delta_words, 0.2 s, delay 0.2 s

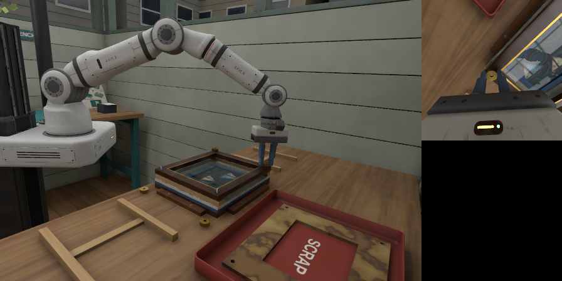R 203 272 776, 0 100 0, -99 0 -14, 24. Base. Camera 351, 1 26 97, 100 -5 0

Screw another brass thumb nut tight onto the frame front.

R near 1 cw 57 close 4 B500500500
